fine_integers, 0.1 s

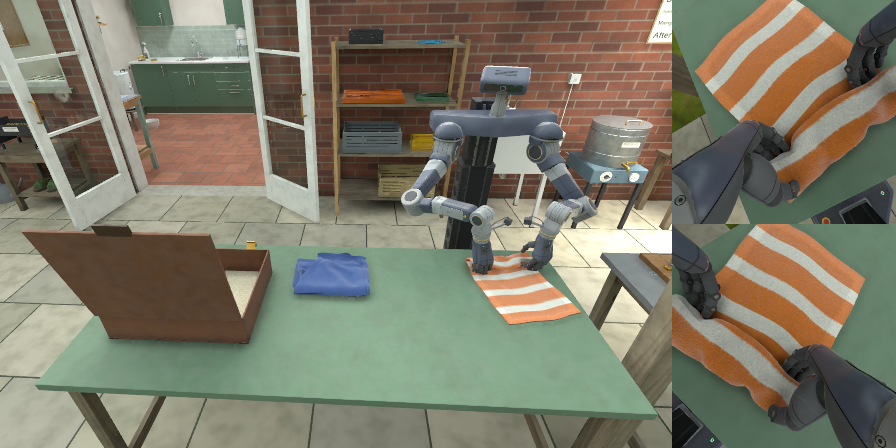R 457 -105 837, -60 3 -80, 78 23 -58, 51, tips 14 17 125, 21 82 125, 4 82 124, -12 78 121, -28 80 110. L 431 82 837, -59 -18 -79, -80 1 59, 46, tips 15 -17 124, 21 -77 125, 4 -81 124, -12 -77 122, -28 -79 109. Base. Camera 1671 -611 1744, -85 -5 -52, -5 100 -2
45711,-10463,83706,-16084,-20055,5128,5063,1448,1664,12453,2090,8241,12453,356,8214,12437,-1247,7790,12138,-2791,8045,10972,43079,8164,83685,18316,-17459,-4219,4641,1455,-1745,12437,2106,-7661,12543,385,-8111,12448,-1237,-7714,12170,-2787,-7921,10934,0,0,0

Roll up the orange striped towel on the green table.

45187,-10628,83566,-16514,-20696,4360,6484,1548,964,12453,2090,9141,12453,356,9314,12437,-1247,8390,12138,-2791,8645,10872,42559,8096,83655,18813,-18007,-3643,5779,1455,-1145,12437,2106,-8261,12544,385,-9111,12448,-1237,-8314,12170,-2687,-8421,10934,5,4,0
